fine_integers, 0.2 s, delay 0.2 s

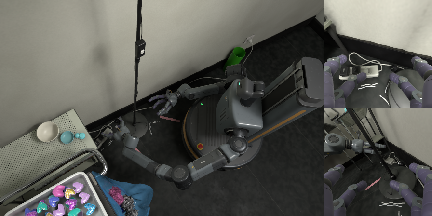R 530 -88 238, 78 57 -24, 41 -77 -48, 150, tips 22 -87 176, 22 82 176, -22 37 176, -22 -37 176. L 818 92 197, 59 -46 -67, -62 -79 0, 150, tips 22 87 176, 22 -82 176, -22 -37 176, -22 37 176. Camera 600 606 1992, -6 -37 -93, -99 -10 11
53018,-8825,23760,-20515,-1121,-13493,14996,2211,-8724,17560,2211,8191,17559,-2211,3748,17619,-2211,-3746,17620,81767,9166,19682,25038,-8606,11165,14964,2211,8710,17589,2211,-8174,17618,-2211,-3699,17608,-2211,3726,17609

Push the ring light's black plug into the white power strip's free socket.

53024,-8824,22352,-20517,-1122,-13492,14987,2211,-8715,17565,2211,8200,17551,-2211,3767,17641,-2211,-3766,17642,81770,9166,18363,25037,-8609,11169,14966,2211,8701,17594,2211,-8163,17613,-2211,-3661,17602,-2211,3738,17602
